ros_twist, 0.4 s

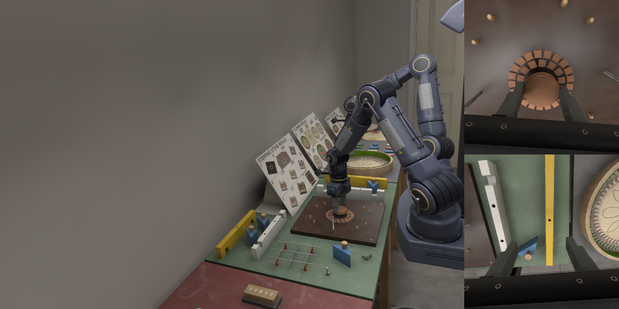R 392 -329 1017, 0 0 -100, 0 -100 0, 71. L 391 3 878, 0 0 -100, -26 -97 0, 53. Base. Camera 100 1275 1564, 49 -82 -30, -87 -48 -13

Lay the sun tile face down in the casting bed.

right_twist: {linear: {x: 0.000, y: 0.001, z: 0.000}, angular: {x: 0.00, y: 0.00, z: 0.00}}
right_gripper: {position: 0.071}
left_twist: {linear: {x: 0.001, y: -0.001, z: -0.008}, angular: {x: -0.01, y: 0.00, z: -0.01}}
left_gripper: {position: 0.043}
cmd_vel: {linear: {x: 0.000, y: 0.000}, angular: {z: 0.000}}
